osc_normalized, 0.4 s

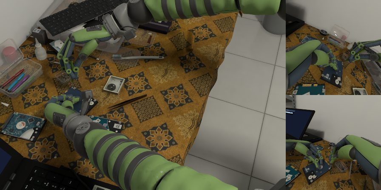R 930 7 804, 20 52 -83, 85 33 41, 0, tips 14 38 146, 23 46 143, 5 53 145. L 914 59 759, 23 -79 -57, -95 -30 4, 0, tips 15 -32 146, 21 -51 144, 0 -33 81. Camera 531 489 1453, 24 -58 -78, -92 -38 0

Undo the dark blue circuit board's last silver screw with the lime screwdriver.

[-0.002, 0.018, 0.002, 0.042, 0.005, -0.375, 1.00, 0.000, 0.000, 0.000, 0.000, 0.000, 0.000, 0.000, 0.000, 0.000, 0.000, 0.000, 0.000, 0.000, 0.000, 0.000, 1.00, 0.000, 0.000, 0.000, 0.008, -0.004, 0.001, 0.000, 0.000, 0.000]
